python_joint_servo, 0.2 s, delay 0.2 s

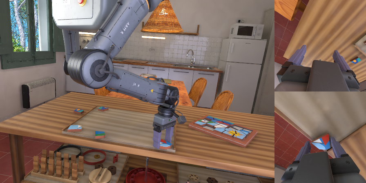R joints -44 -5 6 121 -4 -77 -89, 168 -263 34, 0 0 -100, 100 -8 0, 71. L joints 5 4 35 97 3 -104 -72, 389 495 133, 0 0 -100, -57 -82 0, 94. Torso joints 596. Base. Camera -488 -644 423, 75 62 -23, 65 -76 7
right.servo_j([-0.772, -0.086, 0.108, 2.120, -0.075, -1.345, -1.560])
right.gripper.move(0.071)
left.servo_j([0.093, 0.074, 0.603, 1.694, 0.044, -1.814, -1.251])
left.gripper.move(0.094)
torso.move(0.596)
base.move(0.000, 0.000, 0.000)

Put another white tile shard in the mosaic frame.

right.servo_j([-0.775, -0.088, 0.109, 2.131, -0.077, -1.353, -1.560])
right.gripper.move(0.057)
